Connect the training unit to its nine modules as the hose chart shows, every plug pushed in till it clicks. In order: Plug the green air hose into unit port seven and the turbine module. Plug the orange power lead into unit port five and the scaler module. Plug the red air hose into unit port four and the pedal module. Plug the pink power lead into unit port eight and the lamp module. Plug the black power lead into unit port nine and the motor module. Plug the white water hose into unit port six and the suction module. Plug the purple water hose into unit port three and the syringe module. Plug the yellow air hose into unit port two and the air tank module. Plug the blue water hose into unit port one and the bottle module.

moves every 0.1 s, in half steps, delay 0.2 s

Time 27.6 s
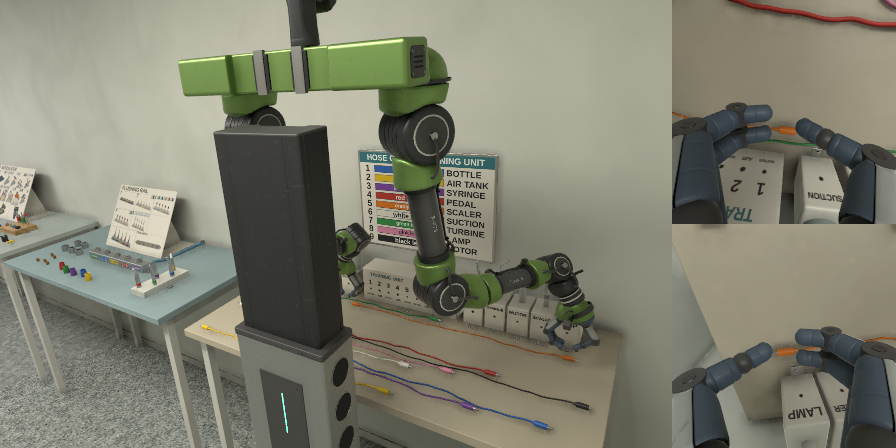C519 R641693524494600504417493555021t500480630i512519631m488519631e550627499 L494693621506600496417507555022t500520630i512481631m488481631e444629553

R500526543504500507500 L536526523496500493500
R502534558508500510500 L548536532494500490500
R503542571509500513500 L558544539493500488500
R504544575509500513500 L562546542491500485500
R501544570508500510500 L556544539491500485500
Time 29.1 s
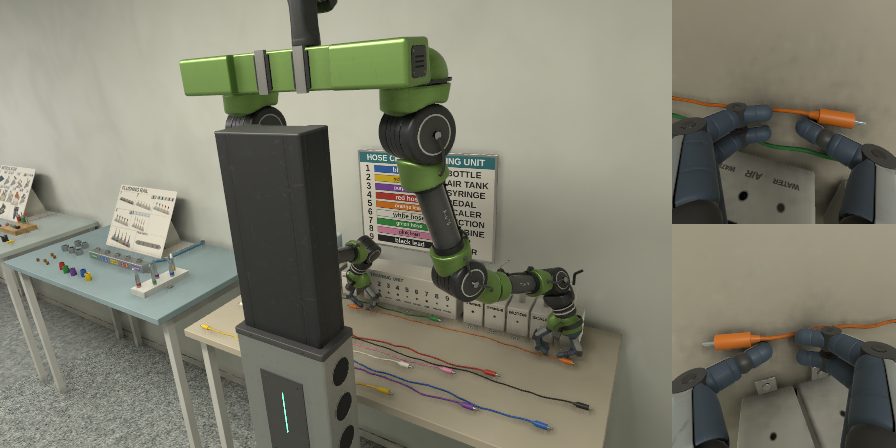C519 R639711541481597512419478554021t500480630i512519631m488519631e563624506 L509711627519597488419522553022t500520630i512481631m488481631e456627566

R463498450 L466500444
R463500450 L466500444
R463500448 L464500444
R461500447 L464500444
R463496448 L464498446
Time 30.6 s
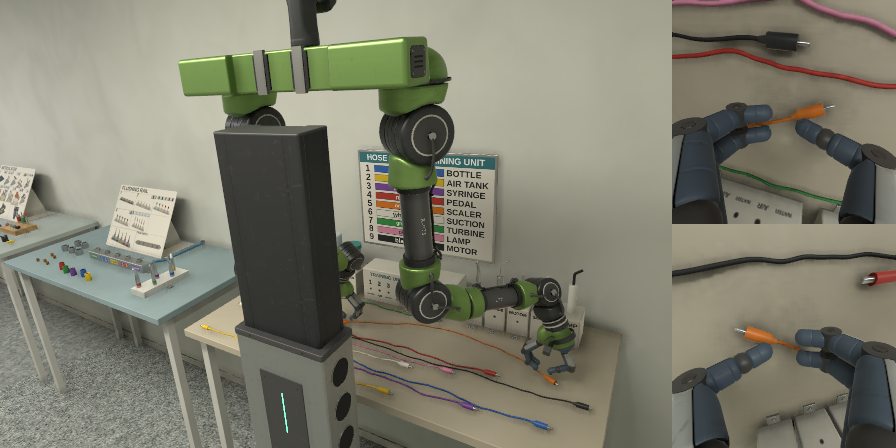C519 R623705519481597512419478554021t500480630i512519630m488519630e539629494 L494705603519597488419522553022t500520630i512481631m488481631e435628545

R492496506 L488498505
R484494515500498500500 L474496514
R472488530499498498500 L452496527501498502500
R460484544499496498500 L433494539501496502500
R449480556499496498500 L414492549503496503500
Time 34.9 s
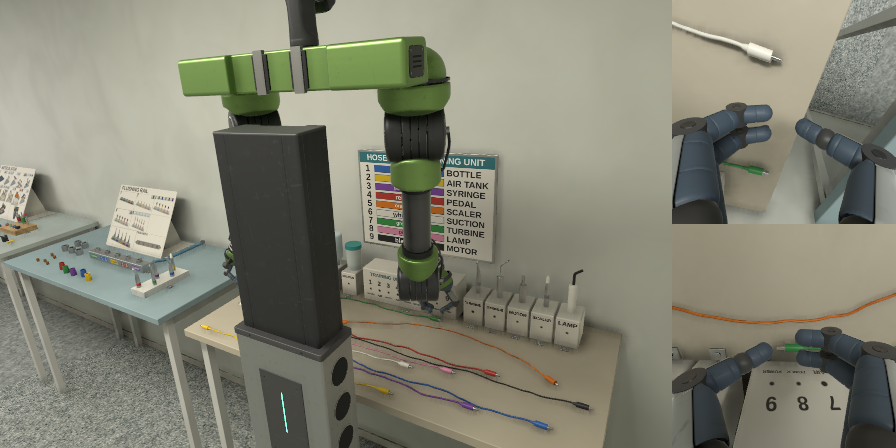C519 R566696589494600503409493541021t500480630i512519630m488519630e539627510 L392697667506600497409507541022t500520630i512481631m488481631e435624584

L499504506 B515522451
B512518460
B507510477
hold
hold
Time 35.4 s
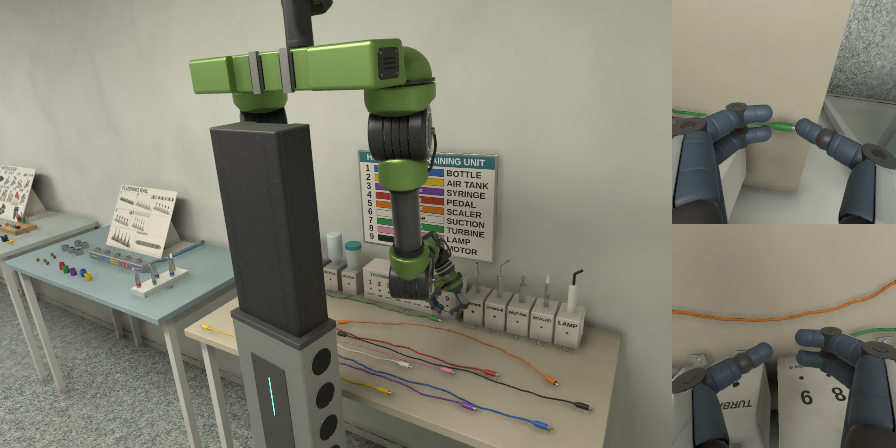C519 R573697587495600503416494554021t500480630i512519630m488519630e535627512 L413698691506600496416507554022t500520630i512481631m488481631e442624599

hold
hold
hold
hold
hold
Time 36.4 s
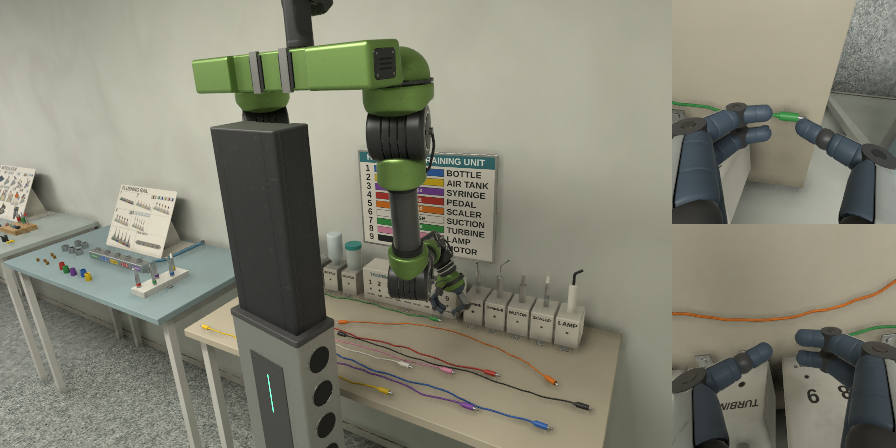C519 R574697586495600504417493555021t500480630i512519630m488519630e535627512 L415697692506600496417507555022t500520630i512481631m488481631e443624600

R495508511499500498500 L499508506501500502500
R490518522 L499516514
R484532539497500495500 L498530526505500505500
R481540553496500493500 L495538536504500507500
R481544553496500493500 L496542534506500508500
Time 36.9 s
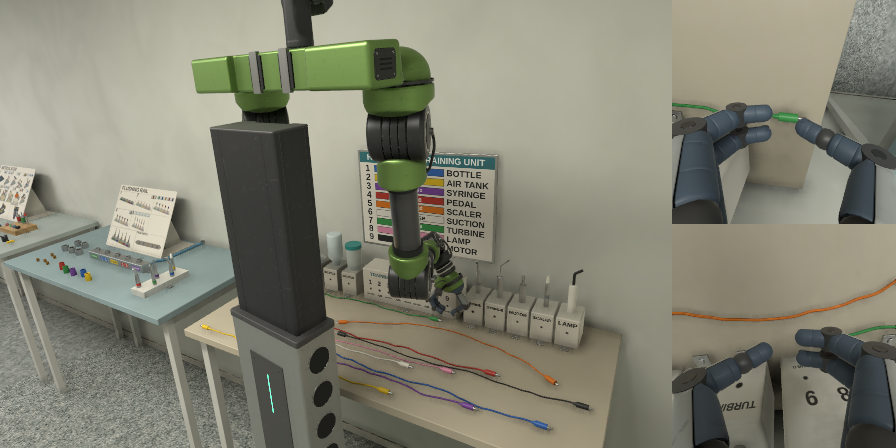C519 R573699588496600503417495555021t500480630i512519630m488519630e536626516 L415699693505600497417506555022t500520630i512481631m488481631e443623603

R483542543497500495500 L497540528
R490536524499500498500 L499536514503500503500
R494528507 L497526503
R491520487 L493518486
R482512471 L484510471
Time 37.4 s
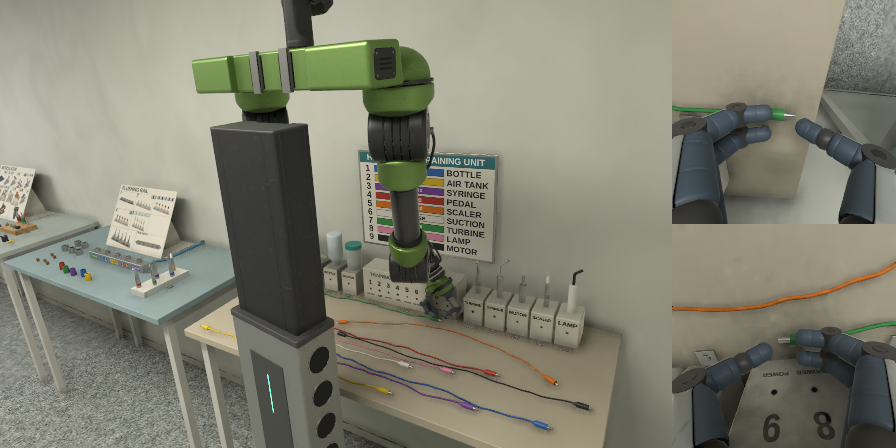C519 R570707598500600500417500555021t500480630i512519630m488519630e537623527 L414708700501600499416501555022t500520630i512481631m488481631e442620610

R472506456 L476504455
R465502448 L470502445
R462500445 L467500440i500500499
R462500443i500500501m500500501 L465500440500500502500
R462500443 L467502440
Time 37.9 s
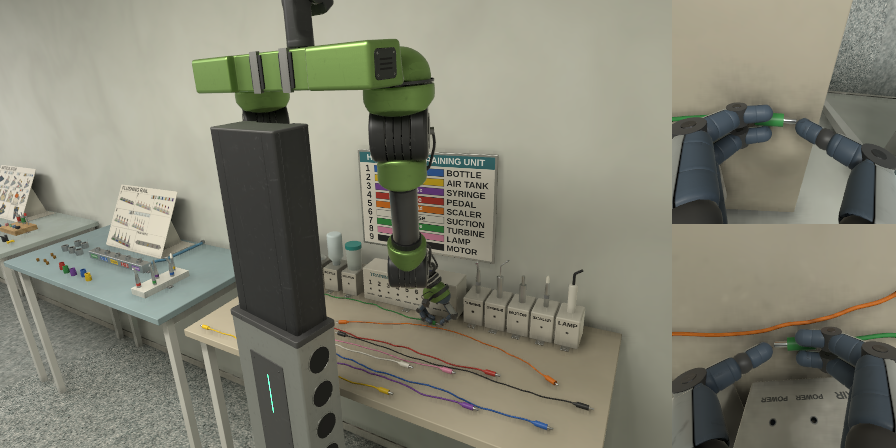C519 R565710591500600500417500555021t500480630i512519630m488518630e534626519 L410710693501600500416501555021t500520630i512481631m488481631e442623603

R462498445 L467498440
R466488453m500501501 L472488448
R474476463500502500500 L478476457500498500500i500500501
R485470478500512500500 L488468474500488500500
R493472488500524502500 L495470486500478500500
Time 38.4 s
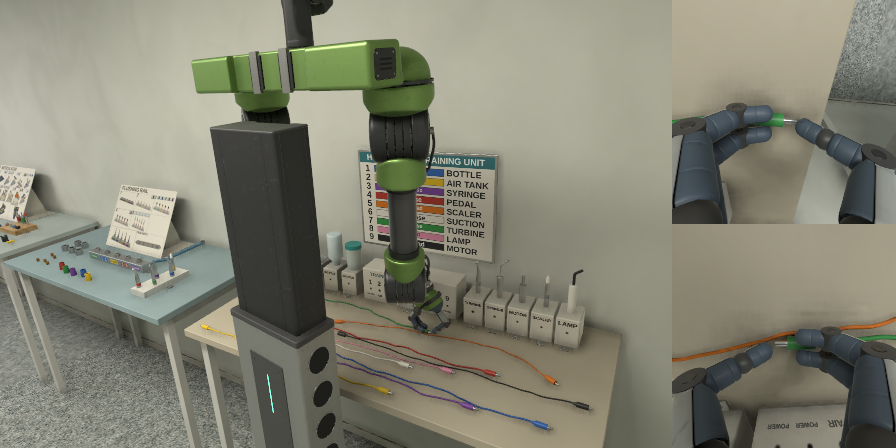C519 R557709580500600500417500555021t500480630i512519631m488519631e531628506 L403709681500600500416500555021t500520630i512481630m488481631e442626592

R497482495501534502500 L501480496500466500500
R500492500503540503500 L502490499500458500500
R498498500503544503500 L501496496500454500500
R499498498503546505500 L499498494500454500500
R499498498503546505500 L499498494500454500500
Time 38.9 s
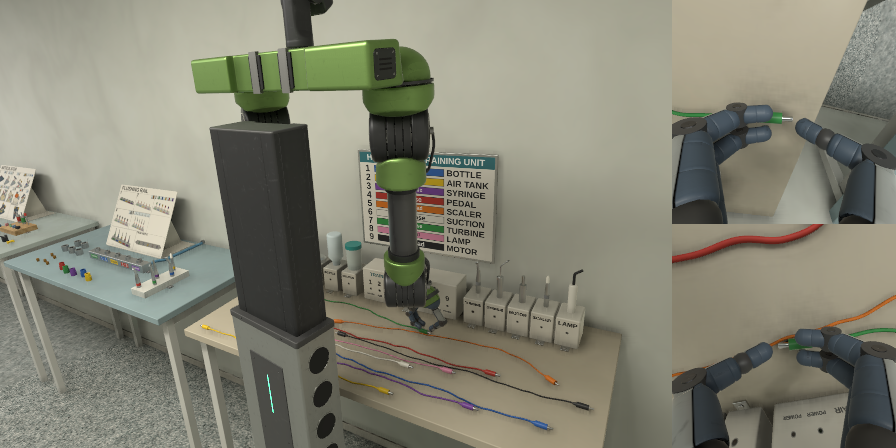C519 R555705578499600501428499569021t500480630i512519631m488519631e531628506 L402705679500600500408500539021t500520630i512481631m488481631e443626592

R499498496505546503500 L501496496500454500500
R499498498509546504500 L501498494500456502500
R499498498513544505500 L501496496500456502500
R497498497515544506500 L501498496500458500500
R499498496513544505500 L501496496500456500500
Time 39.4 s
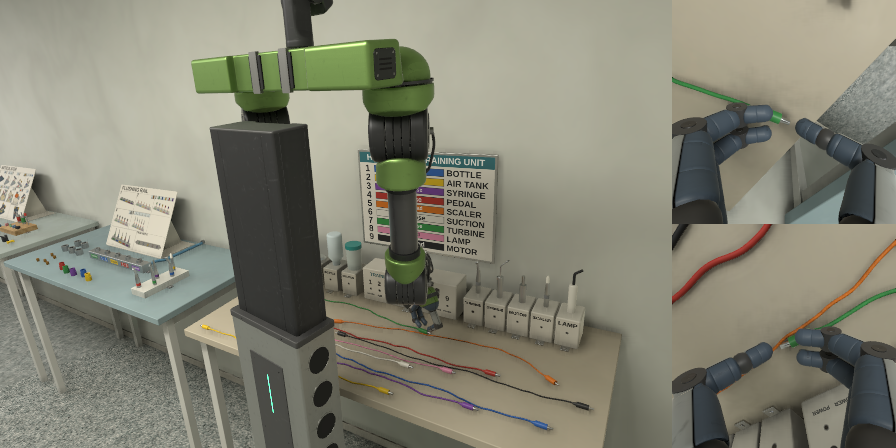C519 R555705578498600507460493591021t500480630i512519631m488519631e532628507 L402705678500600500400500501021t500520630i512481631m488481631e442624598

R497498497513544505500 L501498496500456500500
R499498498512544503500 L501498496498456500500
R497500497508544500500 L501498496498454500500
R499500498506544499500 L501496494500454500500
R499498498506546501500 L501496494500454500500
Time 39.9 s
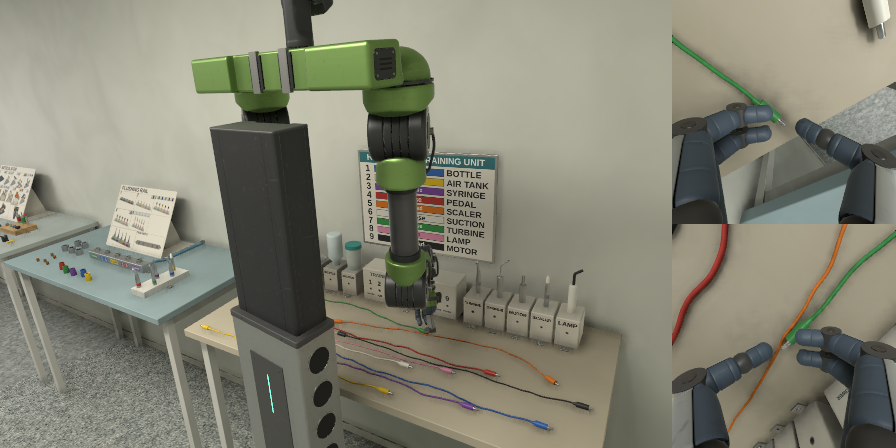C519 R554704578498599517490483598021t500480630i512519631m488519631e532628504 L402705678500600500404500470021t500520630i512481631m488481631e441623603

R499498498504546501500 L501498494500454500500
R497498497504546501500 L501498496500454500500
R497500497502546499500 L501496496500454500500
R497500497500546500500 L501496496500454498500
R497498497498546501500 L501496494500454498500
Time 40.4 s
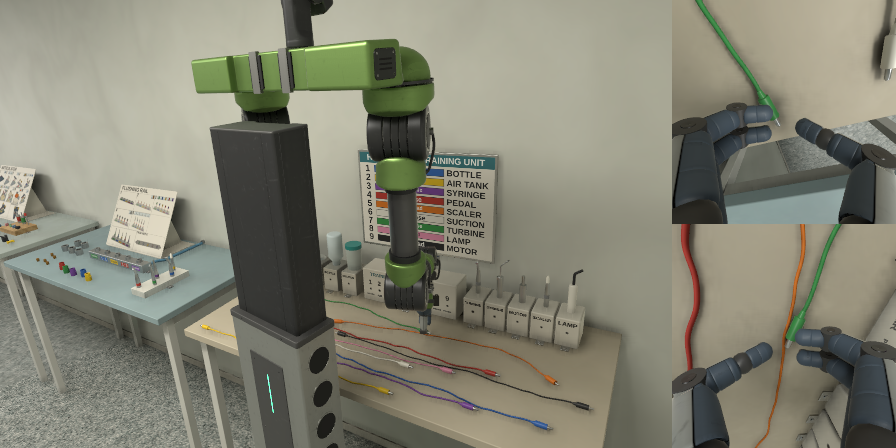C519 R554704578505598520524479595021t500480630i512519631m488519631e531628502 L403705677500600500421500439021t500520630i512481631m488481631e439620609

R497498497497546503500 L501498494500454500500
R499498498495544503500 L501498496500456500500
R499500498495542503500 L501498496500458500500
R498500500495536505500 L501496496500464500500
R499498498497528503500 L501498496500472500500
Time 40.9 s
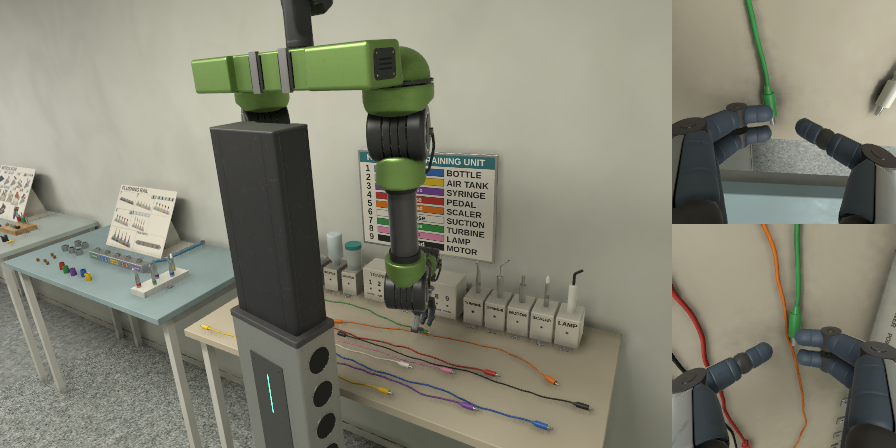C519 R553704578511598515556481580021t500480630i512519631m488519631e532628503 L403705677500600500447500415021t500520630i512481631m488481631e436617615

R499498498499520504500 L501498496500480498500
hold
hold
L501496496500498500500
hold
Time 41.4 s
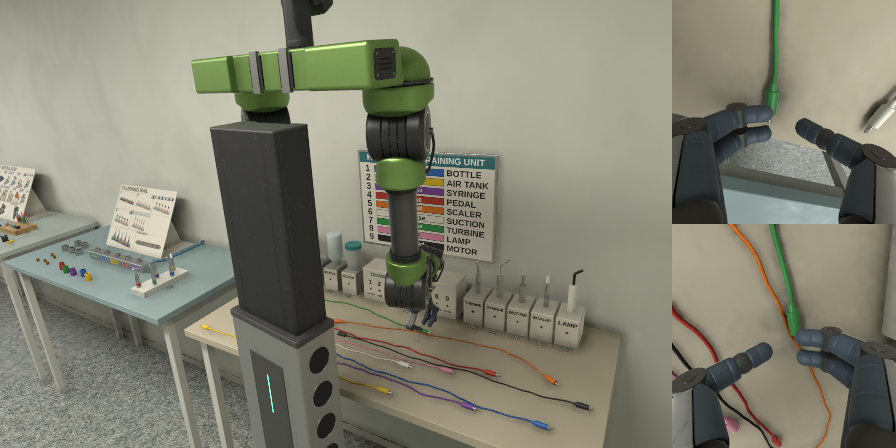C519 R553704578511599511572485567021t500480630i512519631m488519631e532628504 L403705677500600500466500406021t500520630i512481631m488481631e434615617

hold
R502502507498498501500 L510504500500504500500
R502504517497494503500 L519510505500508500500
R503510530495488505500 L525520508500512500500
R505514538492486506500 L525526508500512500500
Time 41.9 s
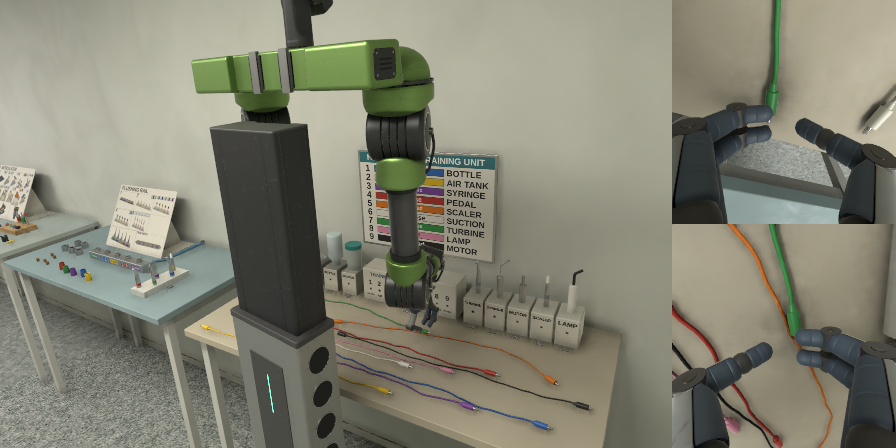C519 R553705579511599510572485568021t500480630i512519631m488519631e533628506 L404705677500600500466500406021t500520630i512481631m488481631e435615618

R505520532490488508500 L517528504
R503524523489492510500 L510526502
R505522514489494510500 L504520499
R507516512 L501512496
R512510511495500505500 L501504496
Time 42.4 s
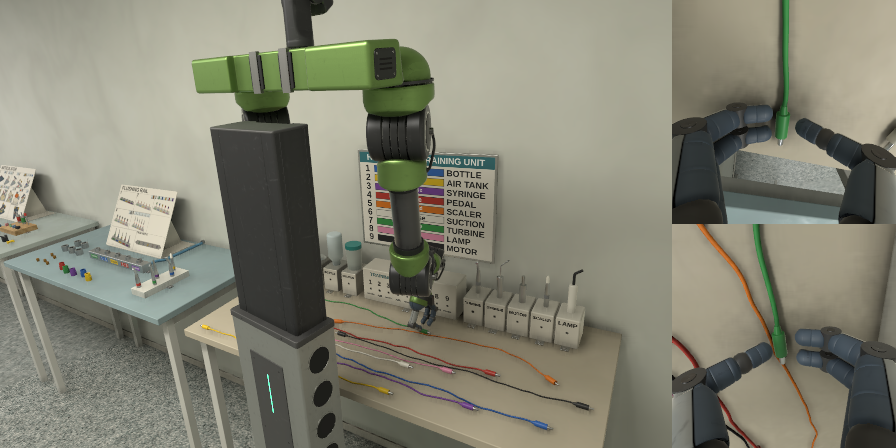C519 R554708585505600505567493574021t500480630i512519631m488519631e537626517 L408710679500600500460500408021t500520630i512481631m488481631e435613621

R514510512497500505500
R510508509497500503500
R505508503 Lt500501501
hold
R500504498m500500499 Lt500501501
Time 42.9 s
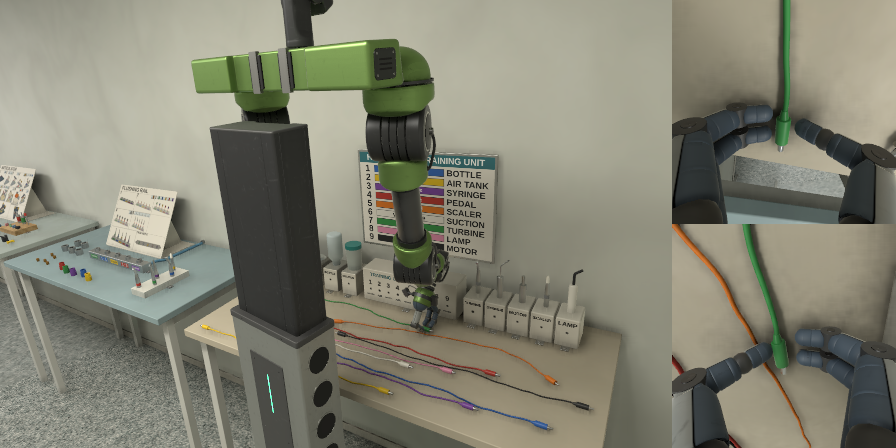C519 R556712588500600500566500575021t500480629i512519631m488519631e540623526 L408712679500600500460500408021t500519629i512481631m488481631e435612623

Lt500502501
hold
Rt500499501
Rt500503501i500495500m500496501 Lt500497501i500505500m500505500
Rt500504501 Lt500496501
Ri500494499m500495500 Li500505500m500506500
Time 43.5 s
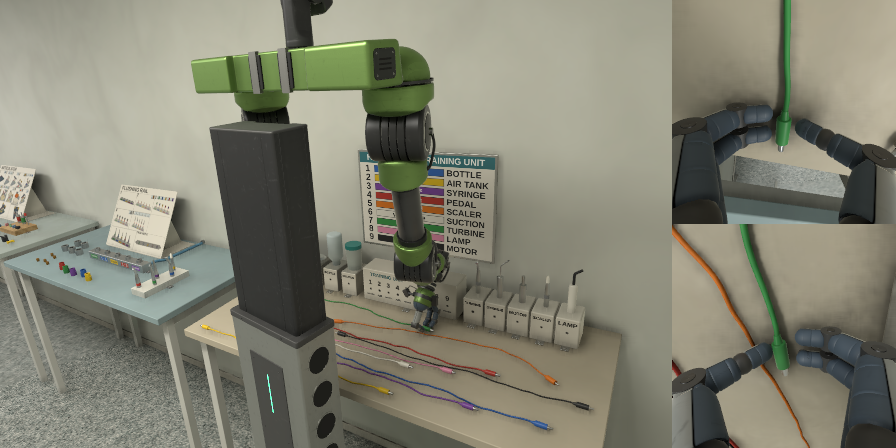C519 R556712588500600500566500575021t500481629i512519631m488519630e541623527 L408712679500600500460500408021t500519629i512481631m488481631e435612623

Rt500504501i500494500m500494500 Lt500496500i500505499m500506499
Rt500504501i500495500m500494500 Lt500495500i500505499m500506499
Rt500500501i500495500m500499500 Lt500501501i500505500m500501500
Rt500501500i500499499m500498499 Lt500501500i500501500m500501499
Rt500503498i500498498m500497497 Lt500497499i500502499m500504498
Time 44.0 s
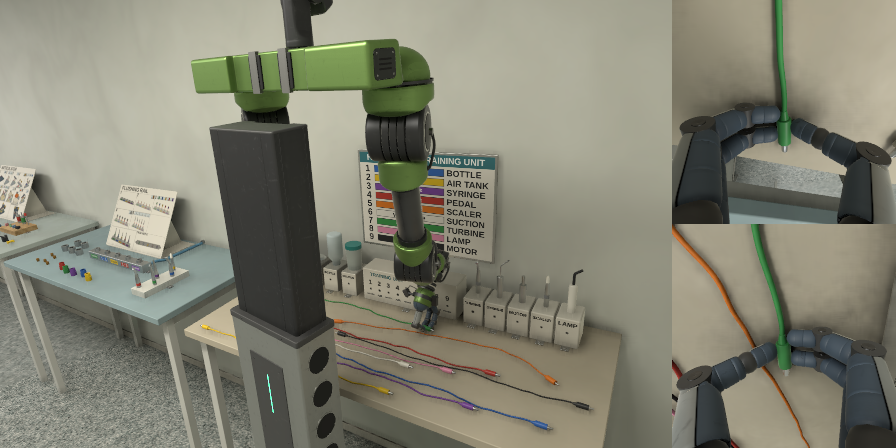C519 R556712588500600500566500575009t500486629i512511631m488513632e541623527 L408712679500600500460500408009t500514629i512488631m488488631e435612623

Rt500506497i500496497m500495497 Lt500494497i500503497m500506497
Rt500507496m500495497 Lt500492497i500505497m500506497
Rt500506497 Lt500493497m500506497
R499496498m500495497 L501496496
R499492498 L501490494
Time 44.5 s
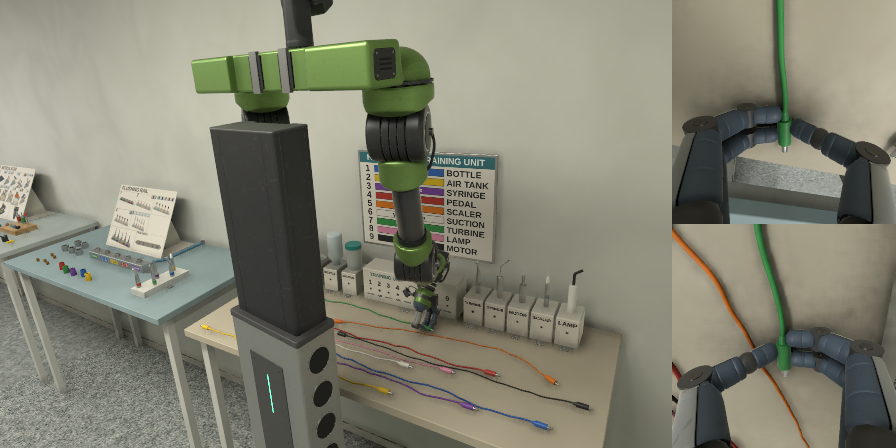C519 R556712588500600500566500575007t500487628i512510630m488512630e541623527 L408712679500600500460500408007t500513628i512489630m488489631e435612623

R496486499502500499500 L503486495
R494482499503500497500 L504480493
R487474503508500494500 L511474490
R482468508511500490500 L521468482500502500500
R482464508515494487500 L534462478500506500500
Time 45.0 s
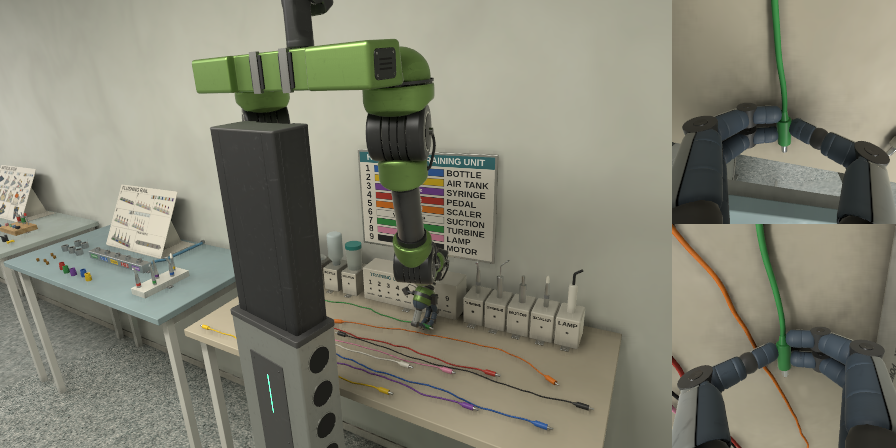C519 R555710589502600501566498575007t500487628i512510630m488512630e539624524 L409710678500600500460500408007t500513628i512489630m488489631e436615619

R488462505518488486500 L546462470502512500500
R505468495518478486500 L558468465502522499500
R520478486517472488500 L567478461502530499500
R532486477515466491500 L572486460503536497500
R539490475512462493500 L576488461505538497500
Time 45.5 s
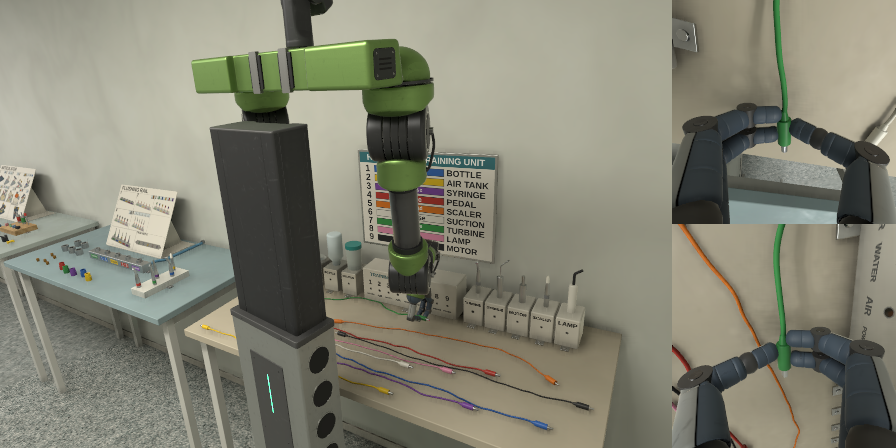C519 R553703591510599512560484578007t500487628i512510630m488512630e535626516 L416703674500600501454501411007t500513628i512489630m488489631e441621608

R541490475508460494500 L576488461505540497500
R541488475505460495500 L576488459505542497500
R541488475502460499500 L576490459505542495500
R541488475500460498500 L576490459503542495500
R541490475498460500500 L576490459503540495500
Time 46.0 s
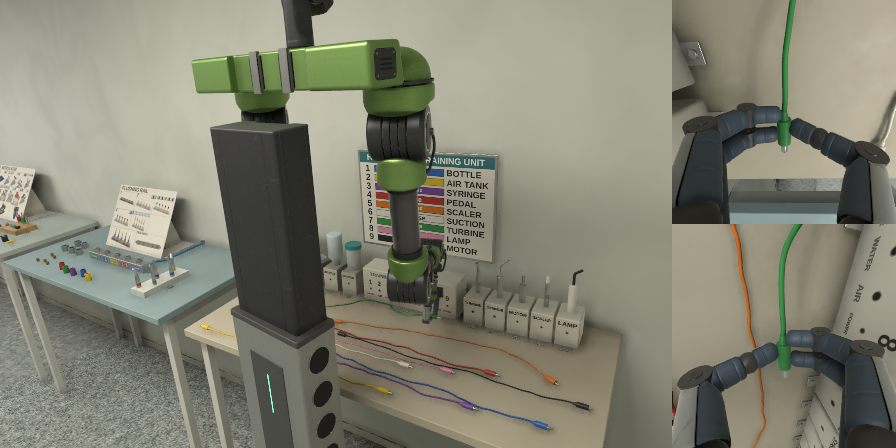C519 R562700586509597524532474591007t500487628i512510630m488512630e534628508 L435700665503600504428505431007t500513628i512489630m488489631e449627588

R542490473496460499500 L576488459503540495500
R542490473494460499500 L576490459503540495500
R541488475492460498500 L576490459503542495500
R539490475488460499500 L574490458501540494500
R539490477486460499500 L574488458501540494500
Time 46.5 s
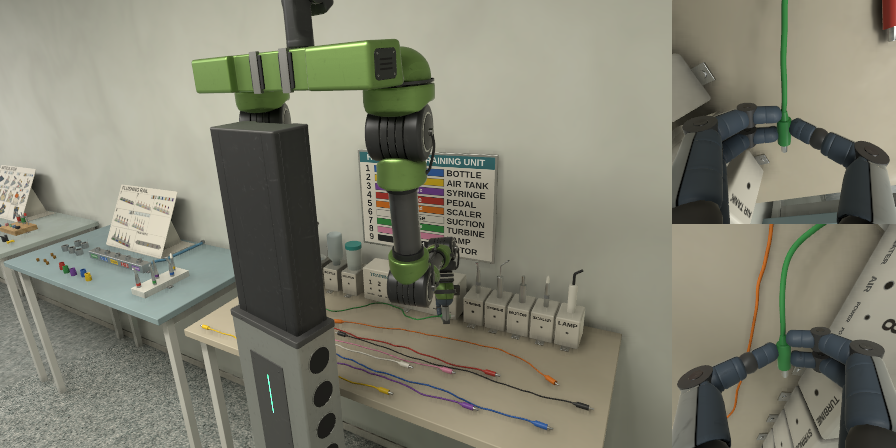C519 R571698581502597524505476597007t500487628i512510630m488512630e534628507 L450698657507600505411508454007t500513628i512489630m488489631e450628577

R537490476486462497500 L576490459502540492500
R536490480491462496500 L581492456502540492500
R534490479495462497500 L586492451502540492500
R531492481500460498500 L591492446499540494500
R527492482504462501500 L596492443499540494500
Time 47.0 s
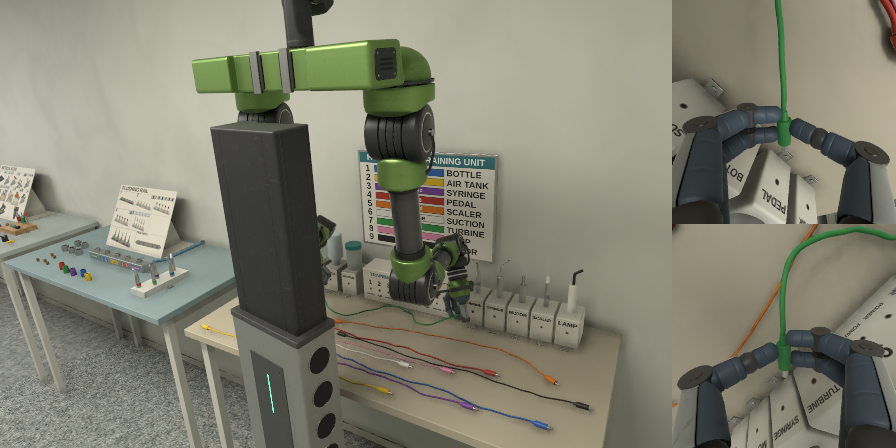C519 R580696576497599515472485595007t500487628i512510630m488512630e536627508 L470696647513599503402513487007t500513628i512489630m488489631e447628567

R522494485504464501500 L599494442499538494500
R517496488504466501500 L599496440499534494500
R513498491504468501500 L600498438499532494500
R508500494504470501500 L598498437499530494500
R505500495504474501500 L598500436499528494500
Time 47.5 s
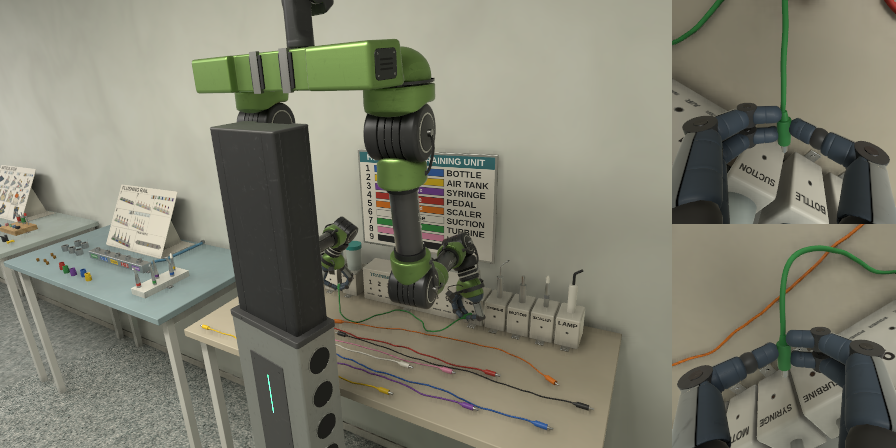C519 R585695572492598515447483583007t500487628i512510630m488512630e535628505 L491695634516599499403516516007t500513628i512489630m488489631e444628566

R500500498504476501500 L598500436497526495500
R498500500504476501500 L598502436497524495500
R496502501502478500500 L598502436497522495500
R494502501502478500500 L596502435497522495500
R494502501501478502500 L596502435497522495500
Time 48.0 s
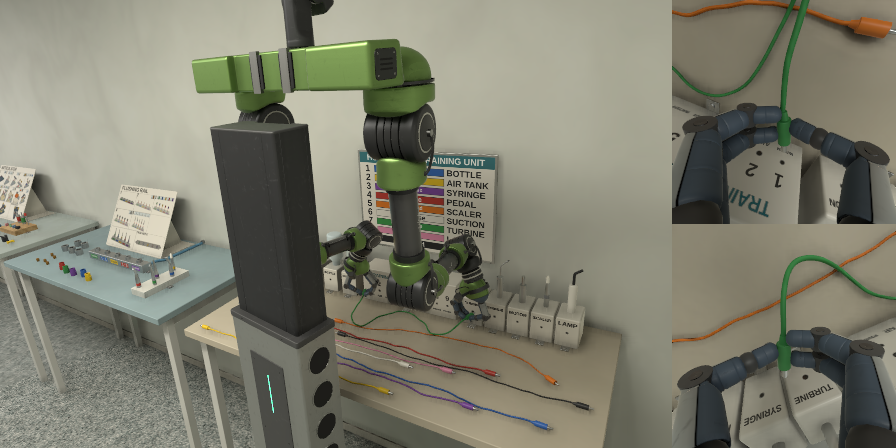C519 R586695572487598516431480570007t500487628i512510630m488512630e534628503 L513695620519598494409519536007t500513628i512489630m488489631e447629571

R494502501503478503500 L596502435499522496500
R495502503503478503500 L597502433499522496500
R495502503502478500500 L596502435497522495500
R496504507501480502500 L597504441497520497500
R501510513501482502500 L591508454497520497500
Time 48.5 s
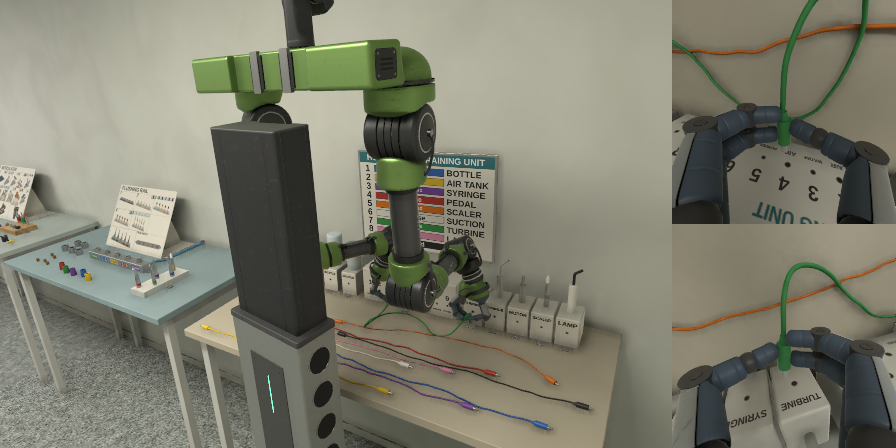C519 R585696573484598515422478558007t500487628i512510630m488512630e534628502 L533696607520598491416521549007t500513628i512489630m488489631e456628574

R511516523501486502500 L579516480499516498500
R519522533502490500500 L563522503499510498500
R521522534 L543522519
R518518529 L525518523
R508510516 L510510517
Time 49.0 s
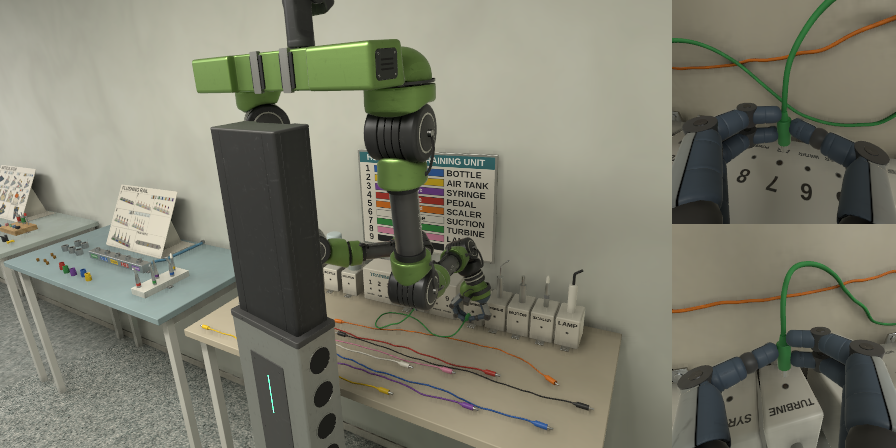C519 R587699577480597513415476547007t500487628i512510630m488512630e537628507 L553699599519597487424524560007t500513628i512489630m488489631e474625577

hold
hold
R498498500
hold
hold
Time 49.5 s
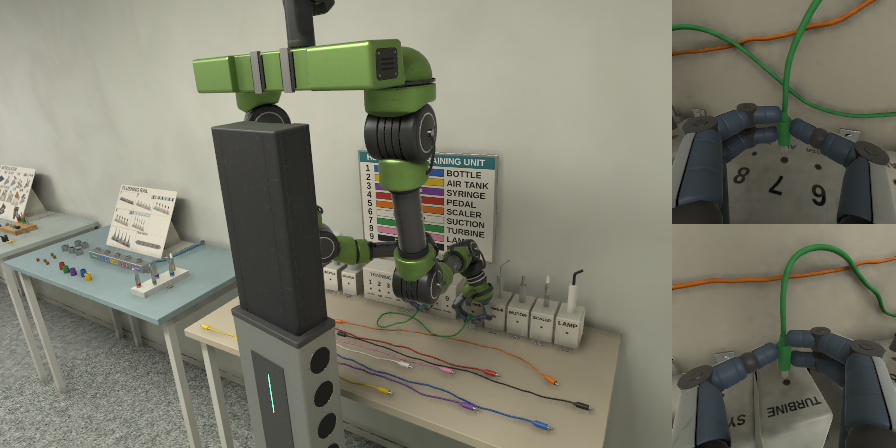C519 R589701580480597514415476547007t500487628i512510630m488512630e538627510 L556701602520597486424524560007t500513628i512489630m488489631e476624578

hold
hold
R498498501 L498500501
hold
hold
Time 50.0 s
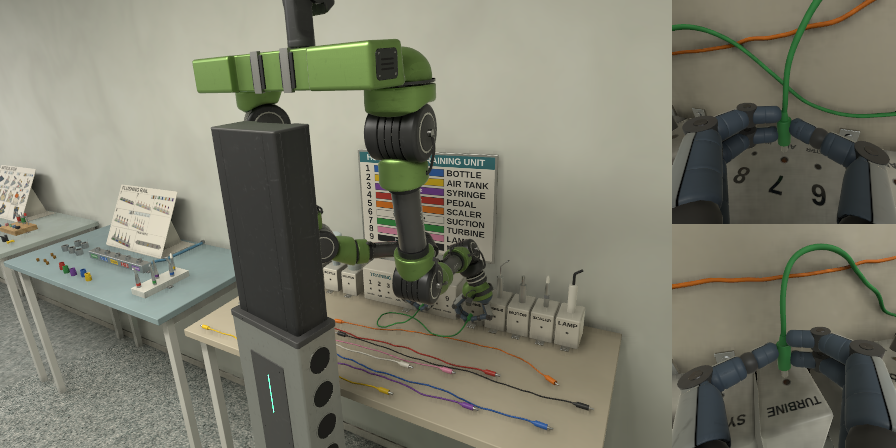C519 R589701580480597514415476547007t500487628i512510630m488512630e539627510 L556701602520597486424524560007t500513628i512489630m488489631e476624578

hold
R500500508498502501500t500507496i500495497m500494497 L502498507500502498500t500493496m500507496
R504500516t500509495i500493496m500492496 L507496514502504499500t500491494i500507496m500509495
R507500520498502501500 L510496519
R508500516498502501500 L510498517t500491495
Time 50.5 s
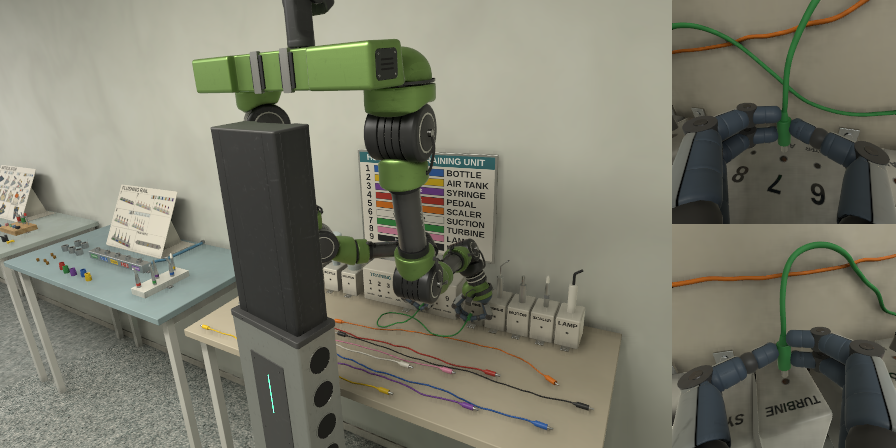C519 R589701582480597513415476548007t500487628i512510630m488512630e540627512 L556701603520597487424524561007t500513628i512489630m488489631e477624579

R508498516 L509498515i500508496
R507496514 L509498515
R510494519 L510496517
R513494522 L513496522500500498500
R518496527 L518496527
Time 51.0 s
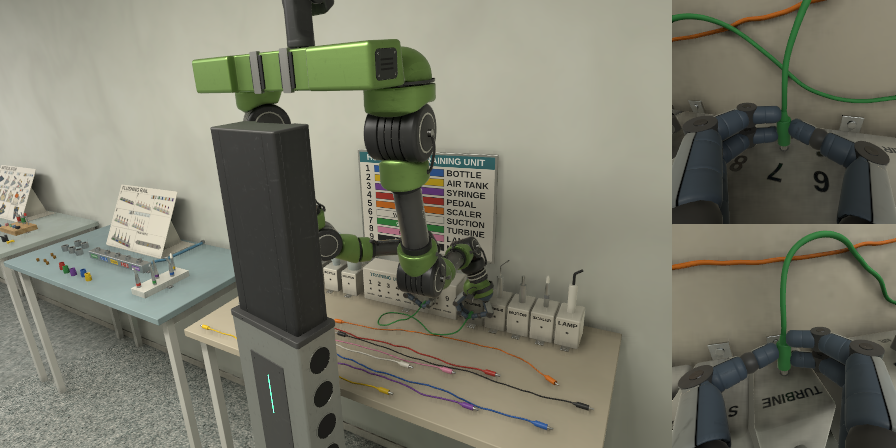C519 R591701585479597512416476549006t500487628i512510630m488512630e542625516 L558701606520597487425524562006t500512627i512489630m488488631e480623580

R521496532 L521496532
R519494531 L520496530
hold
R507496514 L509498513
R501498504 L503498505
